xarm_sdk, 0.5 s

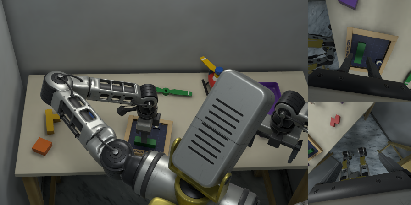R 313 -137 299, 0 0 -100, 0 -100 0, 110. L 340 275 78, 0 0 -100, 97 26 0, 41. Base. Camera -560 -125 1448, 59 25 -77, 44 -90 5
right.set_servo_cartesian([312.8, -137.4, 299.0, 180.0, -0.1, 0.0])
right.set_gripper_position(850)
left.set_servo_cartesian([339.8, 274.7, 78.0, -179.9, 0.2, 105.0])
left.set_gripper_position(320)
base.move(0.0, 0.0, 0.0)

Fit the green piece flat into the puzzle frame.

right.set_servo_cartesian([312.9, -137.5, 299.0, 180.0, -0.1, 0.0])
left.set_servo_cartesian([339.0, 274.6, 56.1, -180.2, -0.2, 104.9])
base.move(-0.1, 0.0, 0.0)
